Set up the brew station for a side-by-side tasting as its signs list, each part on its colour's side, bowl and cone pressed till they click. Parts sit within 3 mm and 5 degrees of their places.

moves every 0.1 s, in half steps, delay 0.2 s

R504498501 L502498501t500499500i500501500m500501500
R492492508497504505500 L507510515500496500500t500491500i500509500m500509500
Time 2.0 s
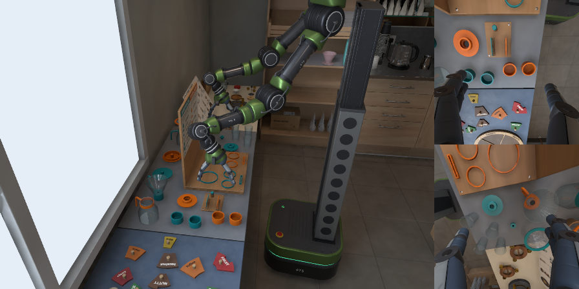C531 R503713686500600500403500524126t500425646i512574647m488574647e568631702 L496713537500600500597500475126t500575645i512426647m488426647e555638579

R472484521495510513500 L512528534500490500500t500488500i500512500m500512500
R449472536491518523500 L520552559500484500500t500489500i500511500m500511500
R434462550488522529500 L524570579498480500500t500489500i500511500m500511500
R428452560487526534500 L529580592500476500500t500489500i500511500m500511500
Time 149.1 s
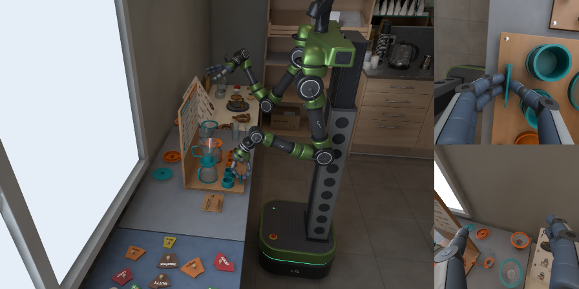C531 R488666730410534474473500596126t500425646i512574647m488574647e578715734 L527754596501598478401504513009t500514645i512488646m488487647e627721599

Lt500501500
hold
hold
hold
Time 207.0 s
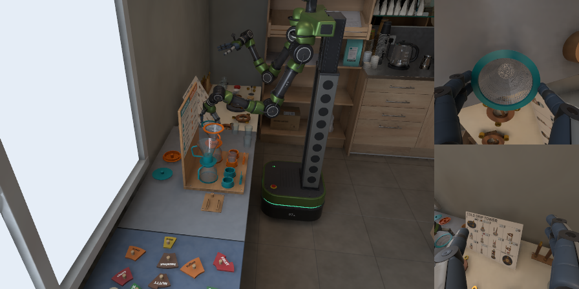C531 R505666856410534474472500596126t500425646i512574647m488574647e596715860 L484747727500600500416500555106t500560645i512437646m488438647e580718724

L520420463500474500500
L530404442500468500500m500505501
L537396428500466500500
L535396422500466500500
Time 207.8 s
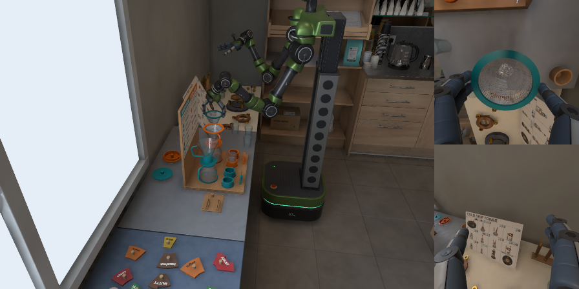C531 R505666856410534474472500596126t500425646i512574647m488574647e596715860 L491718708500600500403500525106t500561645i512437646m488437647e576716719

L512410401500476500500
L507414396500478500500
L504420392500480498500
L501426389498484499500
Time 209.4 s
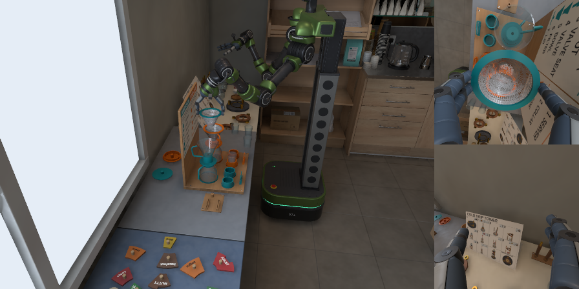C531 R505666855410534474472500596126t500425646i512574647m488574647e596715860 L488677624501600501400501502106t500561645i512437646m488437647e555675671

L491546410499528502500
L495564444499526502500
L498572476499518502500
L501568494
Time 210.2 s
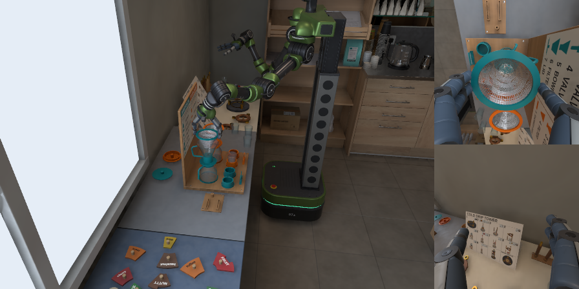C531 R505666855410534474472500596126t500425646i512574647m488574647e596715860 L485694601501600501403500523106t500561645i512437646m488437647e557659660

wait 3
L503496505
hold
L503496505
hold
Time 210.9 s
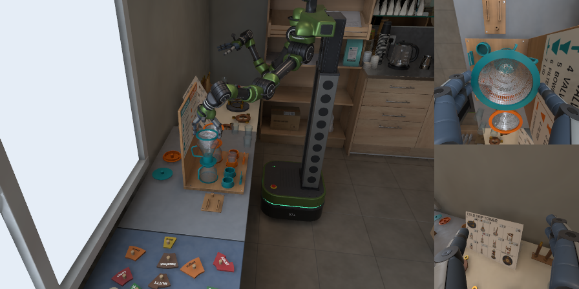C531 R505666855410534474472500596126t500425646i512574647m488574647e596715860 L485694602500600500403500523106t500561645i512437646m488437647e557660660

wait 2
L502502501502500500500
L502510501
L502520501502500500500
L502528501
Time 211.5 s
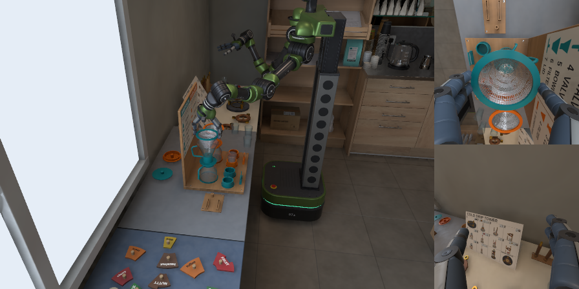C531 R505666855410534474472500596126t500425646i512574647m488574647e596715860 L485694602500600501403500523106t500561645i512437646m488437647e557660660

L503532503
L503534503
L503532503
L502530501
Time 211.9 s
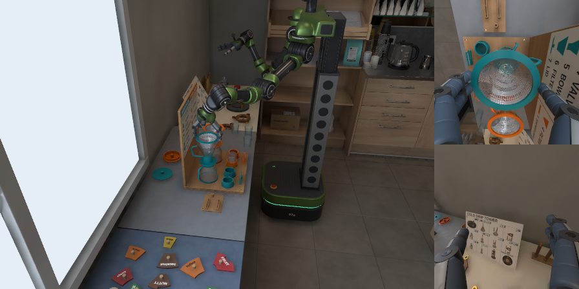C531 R505666855410534474472500596126t500425646i512574647m488574647e596715860 L485699602501600502403500523106t500561645i512437646m488437647e558661660

L504520501
hold
hold
L503496503
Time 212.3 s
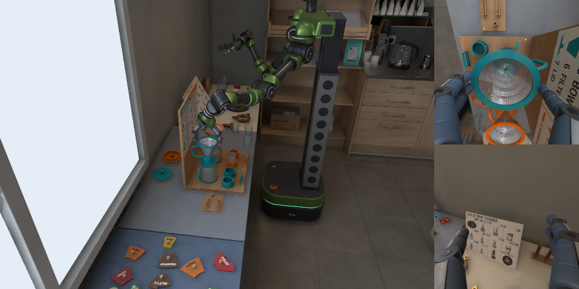C531 R505666855410534474472500596126t500425646i512574647m488574647e596715860 L485705602501600502403500523106t500561645i512437646m488437647e558663661

hold
Lt500495501i500505501m500503500
Lt500498500i500502500m500501500
Lt500501500i500499500m500499500
Lt500502500i500498500m500498500
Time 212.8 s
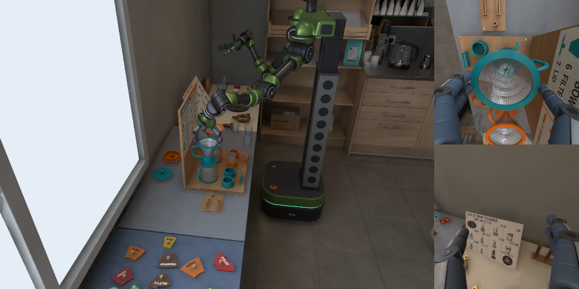C531 R505666855410534474472500596126t500425646i512574647m488574647e596715860 L485706602501600502403500523106t500561645i512437646m488437647e558663661

Lt500503500i500497500m500497500
Lt500504500i500496500m500496500
Lt500512500i500491500m500492500
Li500493500
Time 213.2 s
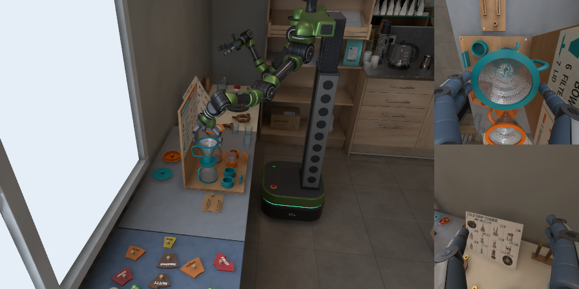C531 R505666855410534474472500596126t500425646i512574647m488574647e596715860 L485706602501600502403500523111t500563645i512435646m488435647e558663661

hold
hold
hold
hold
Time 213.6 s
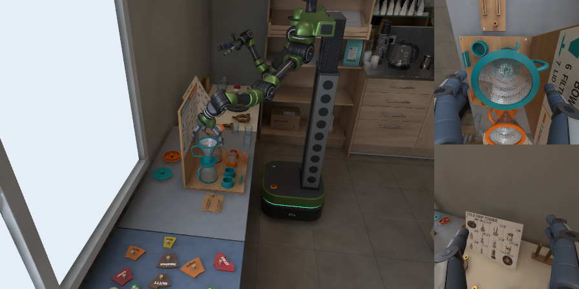C531 R505666855410534474472500596126t500425646i512574647m488574647e596715860 L485705602501600502403500523126t500575645i512426646m488427646e558663661

L503478503498502500500
L504458507496506501500
L506450534488512503500
L511454563481518506500t500498500i500503500m500502500
L515462593477522507500t500489500i500511500m500510500
L518464613475524508500t500487500i500513500m500512500
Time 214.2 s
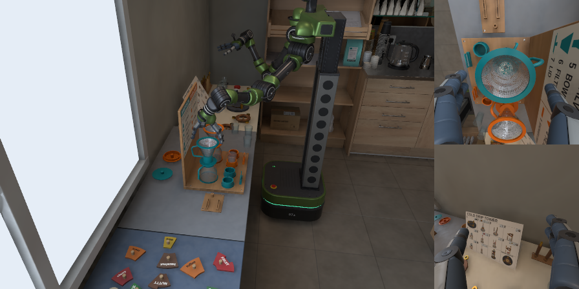C531 R505666855410534474472500596126t500425646i512574647m488574647e596715860 L485700603500600499404500526126t500575645i512426646m488427647e558665662

L521468627477522507500t500488500i500512500m500511500
L518472633478520509500t500488500i500512500m500511500
L517472634479520509500t500488500i500513500m500511500
L514472632480520511500t500488500i500513500m500511500
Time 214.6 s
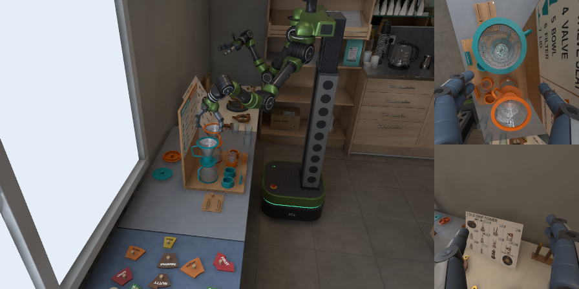C531 R505666855410534474472500596126t500425646i512574647m488574647e596715860 L487694621493598484408500540106t500563645i512439646m488439647e560684674

L512470631478518511500t500488500i500512500m500511500
L510470631476518514500t500488500i500512500m500511500
L506468632475520516500t500488500i500512500m500512500
L502464631475520518500t500488500i500512500m500512500
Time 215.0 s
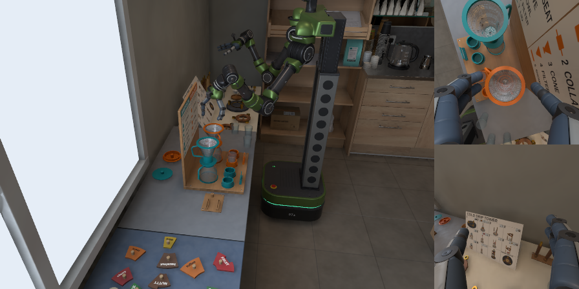C531 R505666855410534474472500596126t500425646i512574647m488574647e596715860 L490689644484594471413500550079t500549645i512454646m488451647e563697687

L496460626473520518500t500488500i500512500m500512500
L490456624472522521500t500488500i500511500m500512500
L482450619474522522500t500495500i500505500m500506500
L478446618476520522500t500496500i500504500m500506500
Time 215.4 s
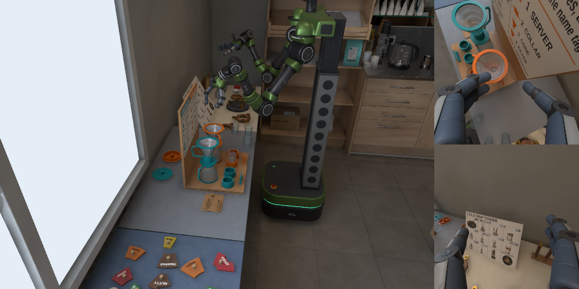C531 R505666856410534474472500596126t500425646i512574647m488574647e596715860 L490682668469586459420500560051t500534646i512468646m488465647e564705701

L478446616481518517500m500502500
L480448618489516513500t500499500i500501500
L484454608494512508500t500497499i500502499m500503499
L491464592497510505500t500499500i500501500m500502500
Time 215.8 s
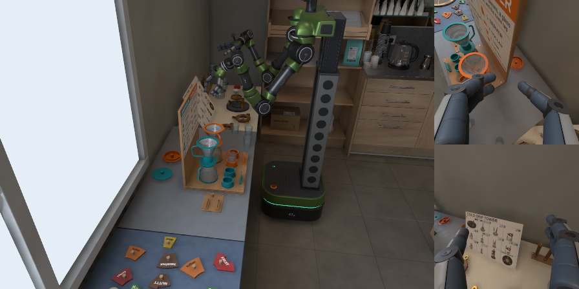C531 R505666856410534474472500596126t500425646i512574647m488574647e596715860 L486673689453574452429500570037t500527646i512474646m488473647e563708714

L496478563
L499488531
hold
hold
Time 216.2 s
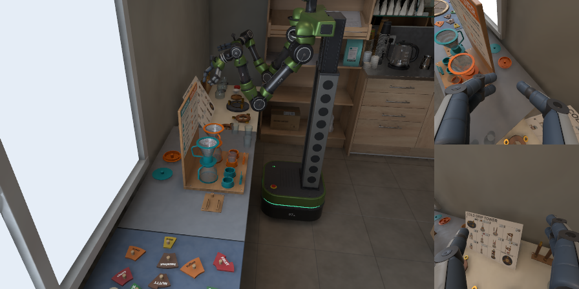C531 R505666856410534474472500596126t500425646i512574647m488574647e596715860 L483666707447571453433500575034t500526645i512475646m488474647e559705723

hold
hold
hold
hold
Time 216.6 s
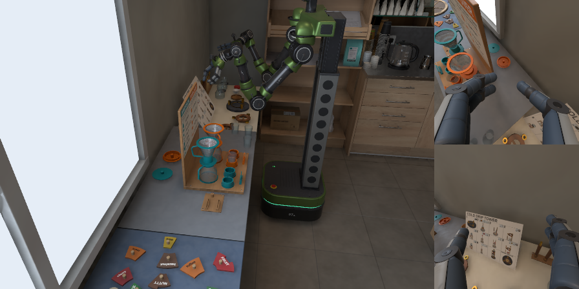C531 R505666856410534474472500596126t500425646i512574647m488574647e596715860 L483666708447571453433500575034t500526645i512475646m488475647e558705723

L503500497
hold
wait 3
B499502496
B497505487
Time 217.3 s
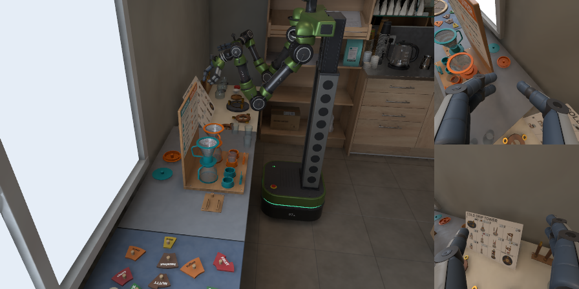C531 R505666856410534474472500596126t500425646i512574647m488574647e596715860 L483666707447571453434500575034t500526645i512475646m488475647e558705723

B494509476
L503498497 B492514465
B490519455
B488522446
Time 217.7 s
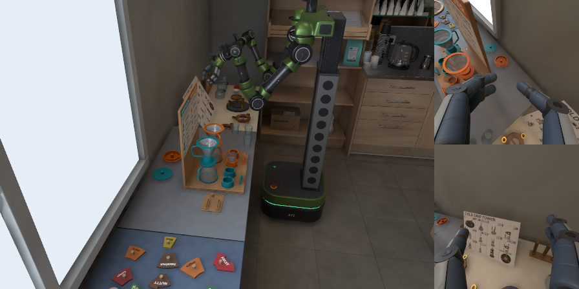C531 R508666858409534476474500597126t500425646i512574647m488574647e600715859 L481666711446571454436500576034t500526645i512475646m488475647e557705724

B486525438
B484528432
B484530427
B484531424
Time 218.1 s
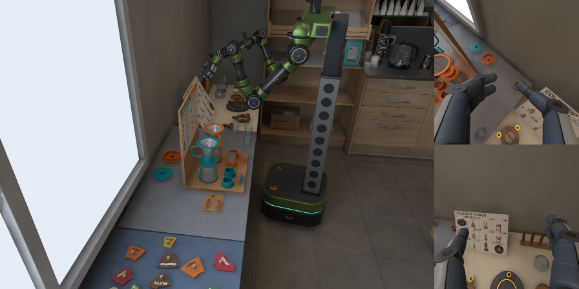C531 R527666869406534492491500600126t500425646i512574647m488574647e617715855 L476666728439571464450500586034t500526645i512475646m488475647e553705729

B483532423
B483532423
B484530425
B485529429
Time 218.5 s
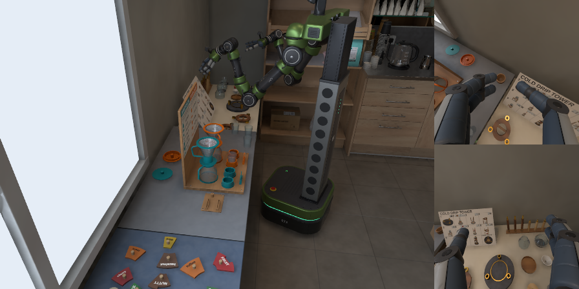C531 R555666879407534514514500599126t500425646i512574647m488574647e639715845 L473666754432571479471500596034t500526645i512475646m488475647e548705736

B485527434
B487524441
B489520450
B491516459
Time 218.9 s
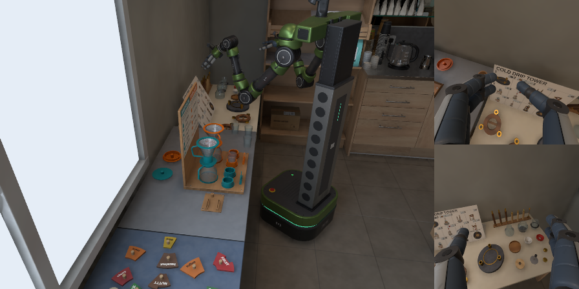C531 R584666882412534534536500593126t500425646i512574647m488574647e658715830 L476666778429571495492500600034t500526645i512475646m488475647e545705744

B493512469
B495508481
B498503492
hold
